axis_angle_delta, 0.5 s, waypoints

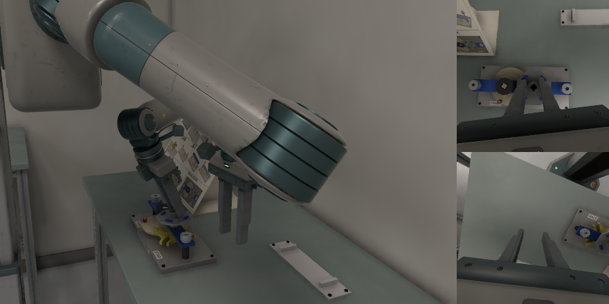R 352 -270 161, 0 0 -100, -21 98 0, 46. L 317 -9 110, 40 7 -91, 18 -98 0, 29. Base. Camera -20 -1011 592, 41 86 -30, 91 -42 4

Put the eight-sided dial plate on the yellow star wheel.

right position: 0.0 0.0 0.0; rotation: 0.75 0.21 -0.63 0.5
left position: -0.1 0.1 -1.0; rotation: 0.15 0.13 -0.98 0.3; gripper: 1.9
base: 0.0 0.0 0.0
